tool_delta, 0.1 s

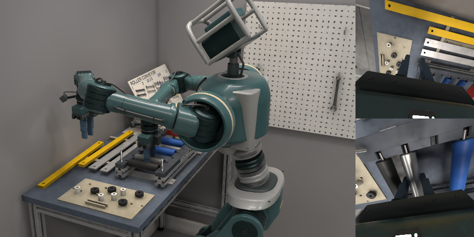R -102 726 1513, 0 100 0, 41 0 91, 31. L -330 599 1473, -1 100 -1, 41 1 91, 26. Base. Camera 1586, 0 34 94, 100 -1 0

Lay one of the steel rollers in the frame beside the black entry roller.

R500500500500500500515 L500500500 B500500500
